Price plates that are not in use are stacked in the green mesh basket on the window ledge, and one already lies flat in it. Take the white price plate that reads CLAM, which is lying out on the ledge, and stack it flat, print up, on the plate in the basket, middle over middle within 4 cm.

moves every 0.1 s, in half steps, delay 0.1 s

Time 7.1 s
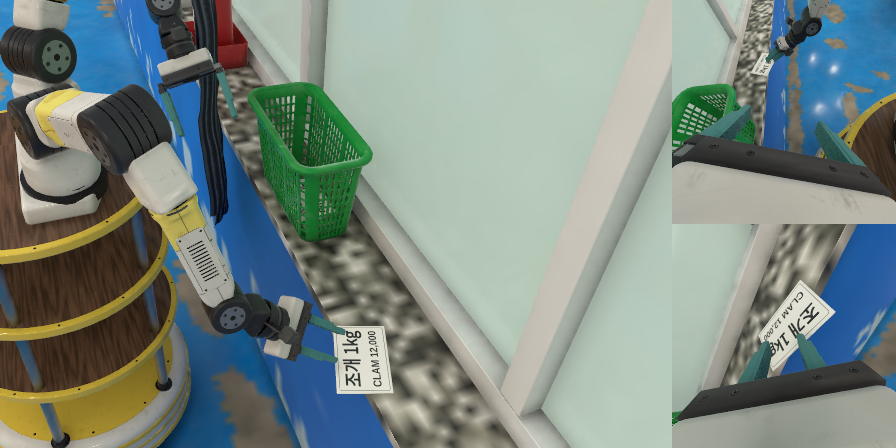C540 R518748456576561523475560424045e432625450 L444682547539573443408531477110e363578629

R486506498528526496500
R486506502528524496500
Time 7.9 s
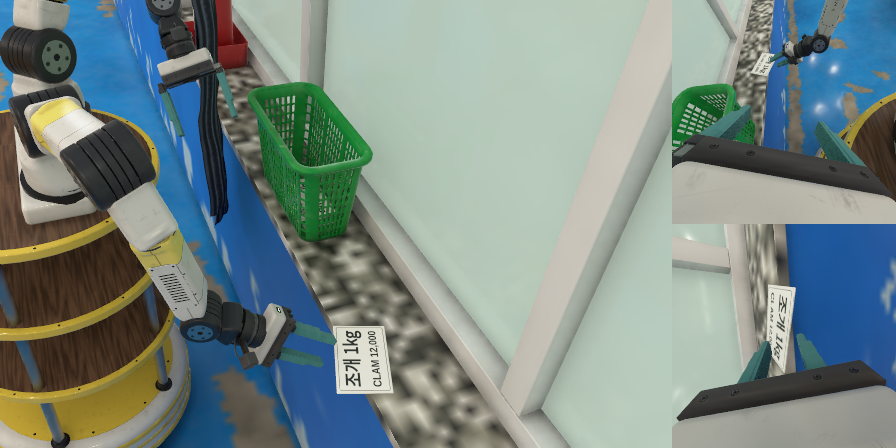C540 R514752455587548514458585469045e427635441 L444682547539573443408531477110e363578629

R536514502526524496500
R538510502522522496500
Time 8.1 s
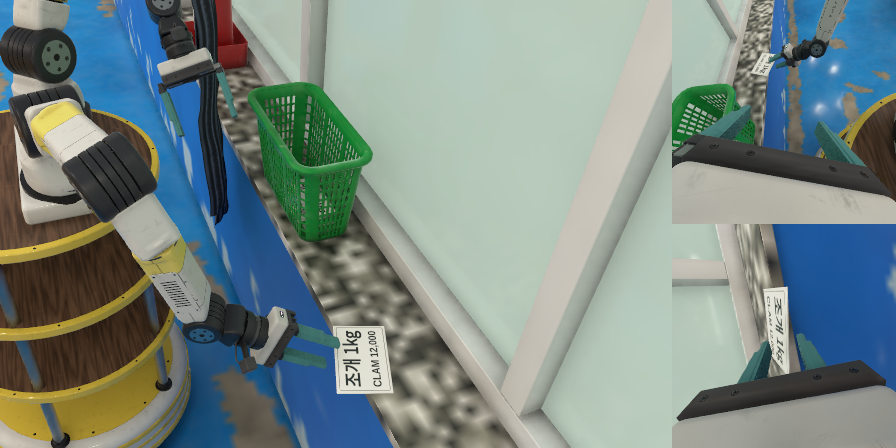C540 R517754456589545510457589482045e428639440 L444682547539573443408531477110e363578629

R528508504516516498500
R518504504510510498500
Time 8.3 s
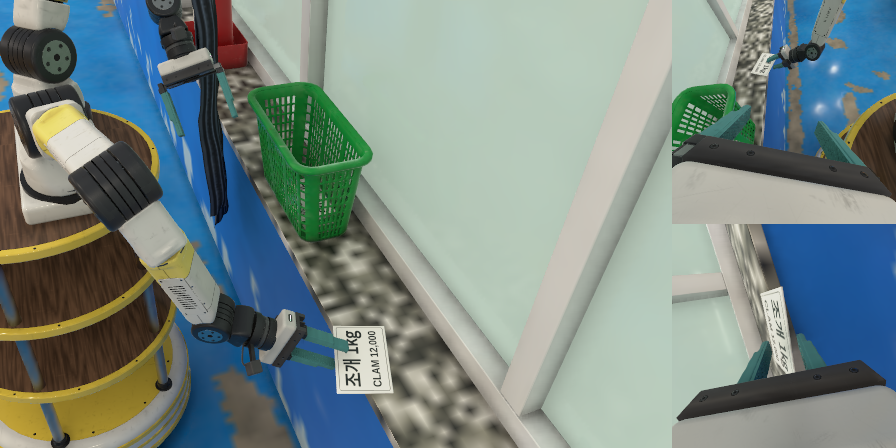C540 R521755456590543507457590493045e429643440 L444682547539573443408531477110e363578629

R510500502506506498500
hold
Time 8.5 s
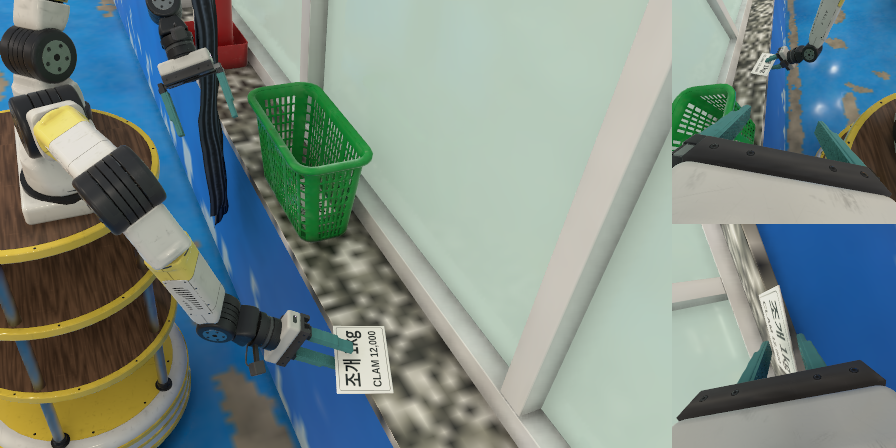C540 R523756456590542505458591497045e430645440 L444682547539573443408531477110e363578629

R500498500
R498498500
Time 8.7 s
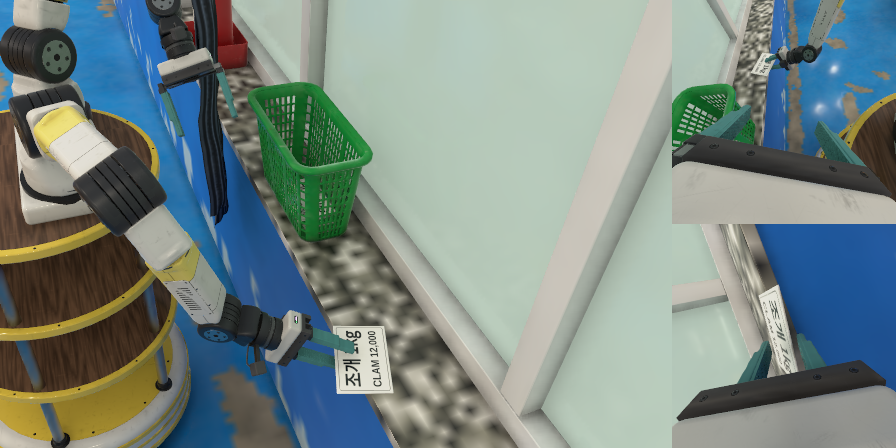C540 R523756456591542505458591498045e430646440 L444682547539573443408531477110e363578629

hold
R498498500500500500460
R498498500500500500460
R498498502500500500460
hold
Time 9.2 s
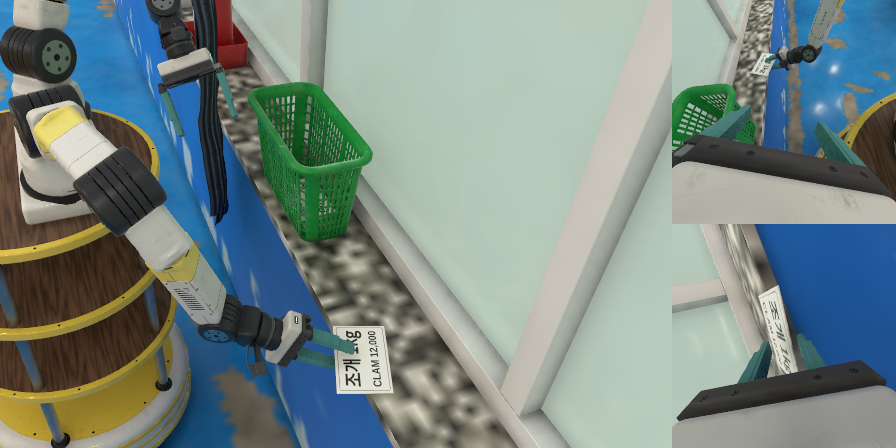C540 R523756456590542505458591498045e430646440 L444682547539573443408531477110e363578629

hold
R498496500500500500474
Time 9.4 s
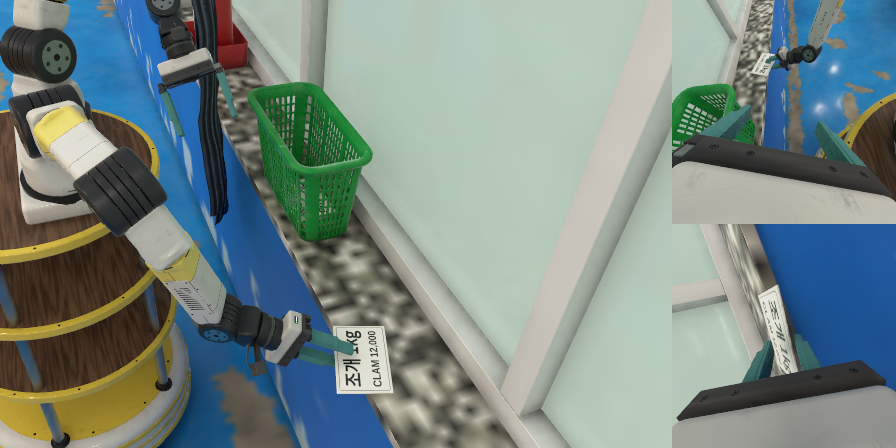C540 R523756456590542505458591498026e430646440 L444682547539573443408531477110e363578629

hold
hold
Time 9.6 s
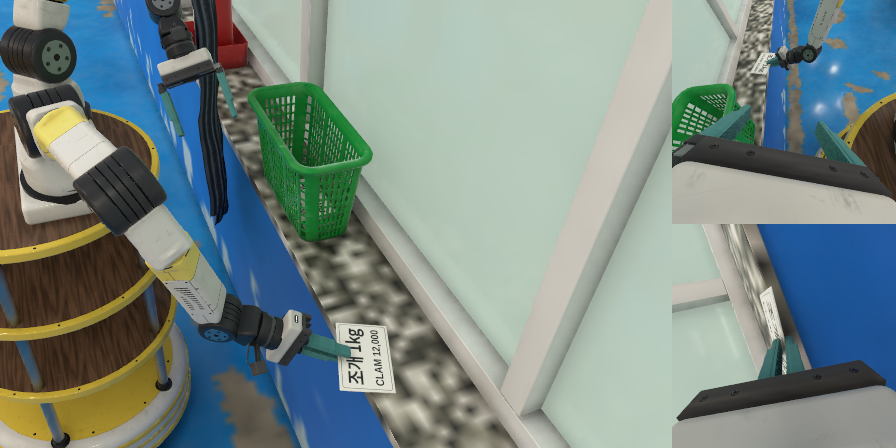C540 R524755456591541505459591498008e430645440 L444682547539573443408531477110e363578629

R494504500
R494490500
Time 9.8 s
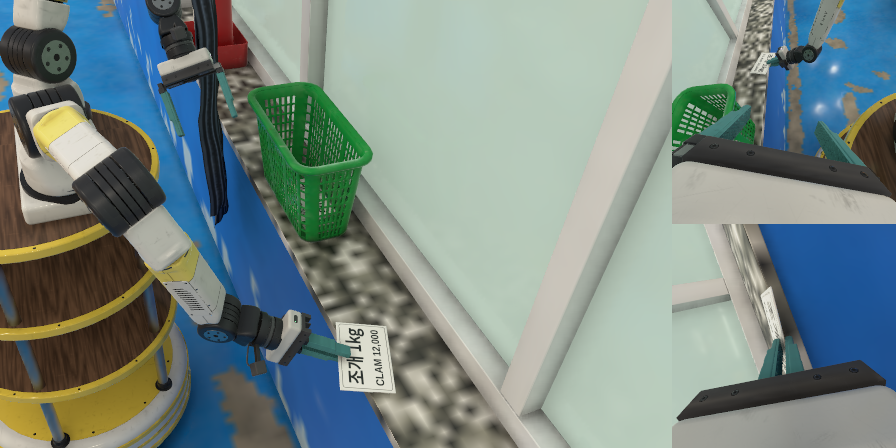C540 R524755456591540505460591498008e430646440 L444682547539573443408531477110e363578629

R494474502
R494456508498500510500
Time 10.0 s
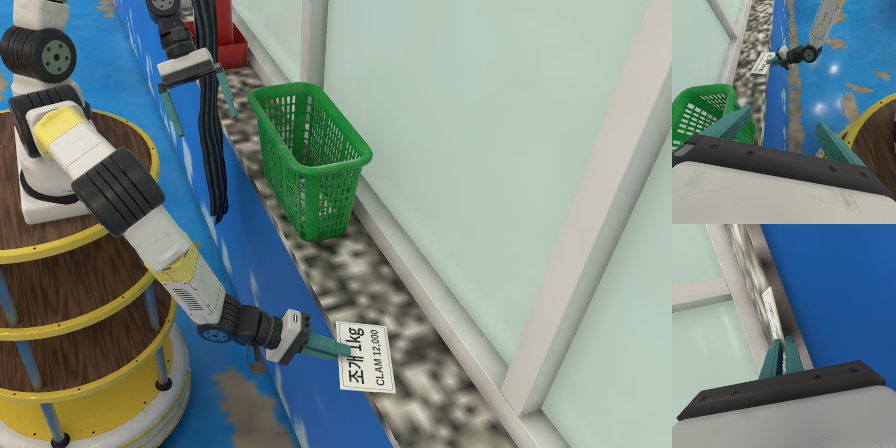C540 R524753456592540505460592498007e430645440 L444682547539573443408531477110e363578629

R494440516498498512500
R494424526498496516500
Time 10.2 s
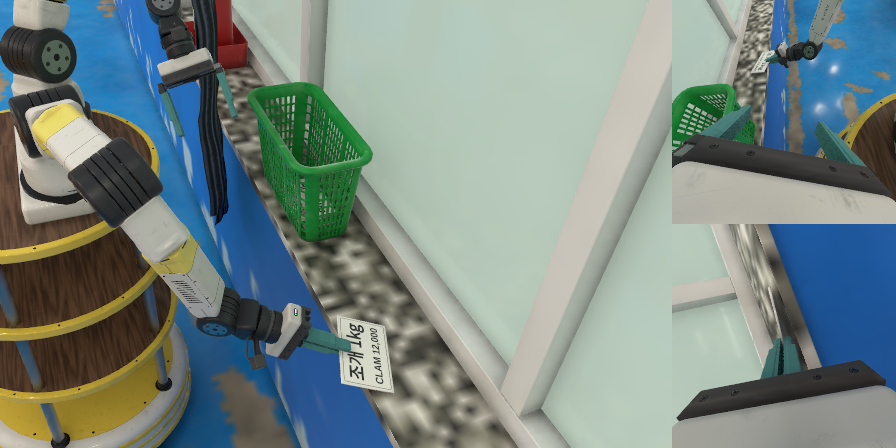C540 R524748457591540505460592497002e429640441 L444682547539573443408531477110e363578629

R498402534498496516500
R496398542498494518500
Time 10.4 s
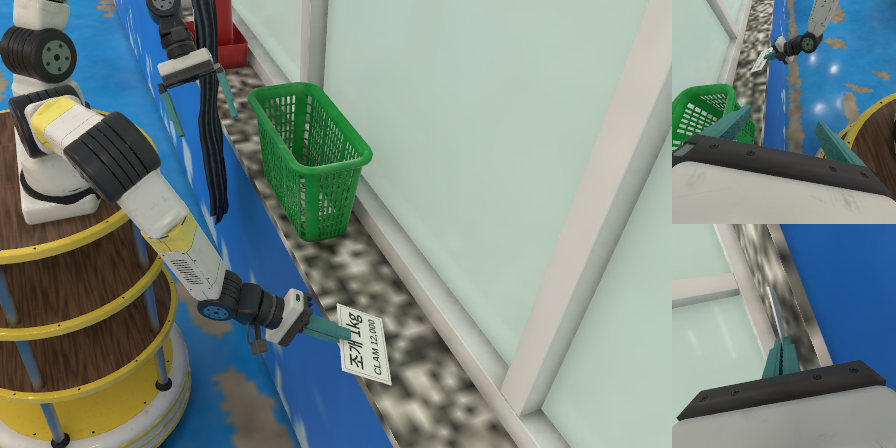C540 R523741459589545506455589496002e428630445 L444682547539573443408531477110e363578629

R498400548498494520500
R498402548498494520500
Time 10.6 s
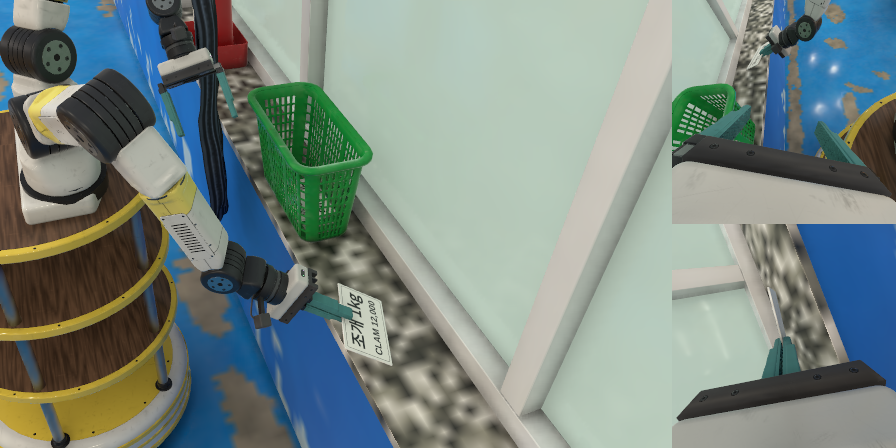C540 R523730464586551507449586495002e426616451 L444682547539573443408531477110e363578629

R496404552496492518500
R496404550496492518500
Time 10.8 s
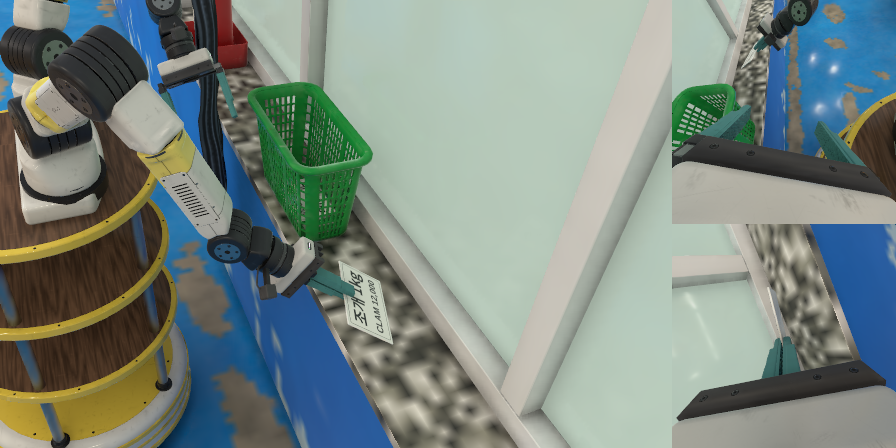C540 R523720469581558509443582493002e423604459 L444682547539573443408531477110e363578629

R498404552498492520500
R498402550498494520500
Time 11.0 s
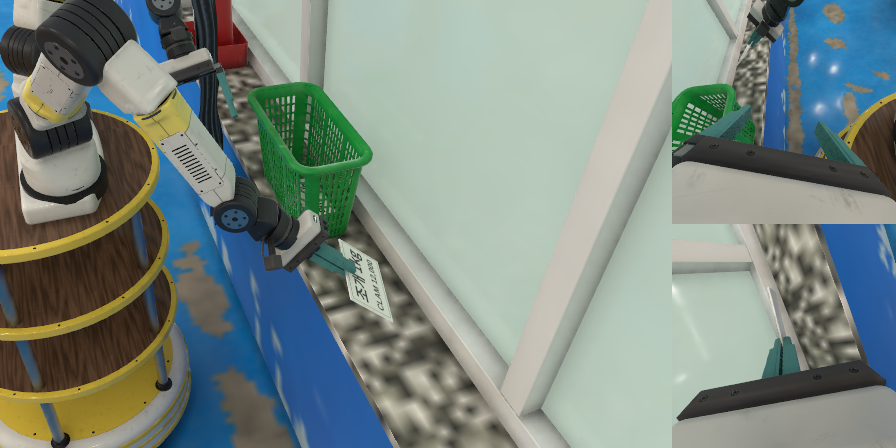C540 R523709474577563510438577490002e418595466 L444682547539573443408531477110e363578629

R496402550498494518500
R494406552498492518500e452482496
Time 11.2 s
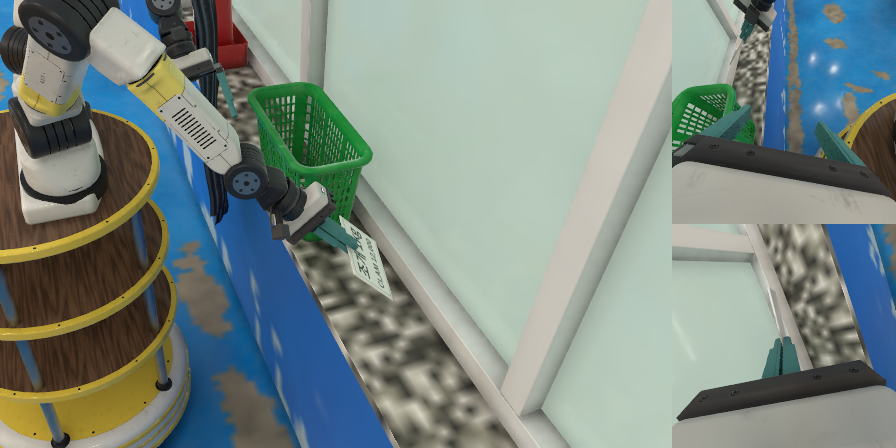C540 R523699480571569511432572488002e412589470 L444682547539573443408531477110e363578629

R494408554498492518500e466486500
R492414568498492518500e480490504
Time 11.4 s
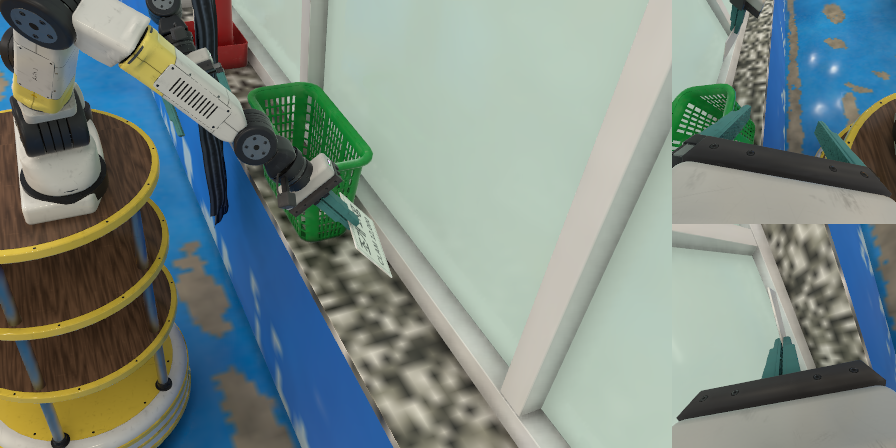C540 R522689485566574512427567485002e406586470 L444682547539573443408531477110e363578629

R490422576498492518500
R483440588498492516500
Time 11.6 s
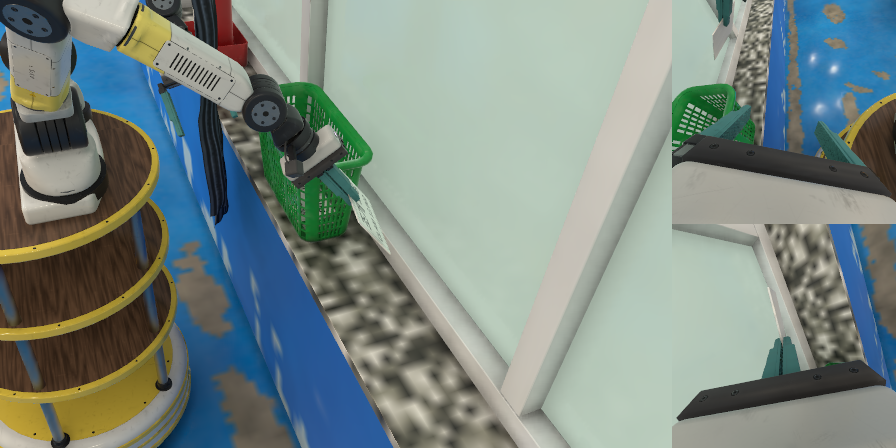C540 R521680492560579513423561482002e403585471 L444682547539573443408531477110e363578629

R479456600498490514500
R475470606496492510500
